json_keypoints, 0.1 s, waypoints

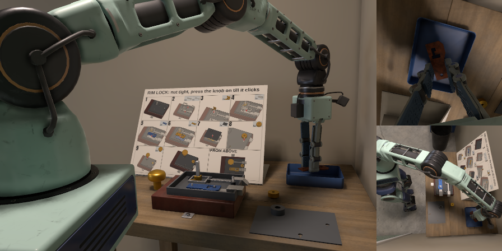R 541 -449 54, 0 0 -100, -95 -31 0, 25. Base. Camera -299 -247 304, 97 15 -16, 15 -99 -5
{"arm": {"points": [541.7, -449.1, 173.5, 563.0, -441.6, 53.5, 519.9, -455.7, 53.5]}, "base": [0.0, 0.0, 0.000]}

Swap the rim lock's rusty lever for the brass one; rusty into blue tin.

{"arm": {"points": [542.9, -448.6, 155.5, 560.3, -443.1, 35.4, 524.6, -454.4, 35.6]}, "base": [0.2, -0.5, 0.000]}
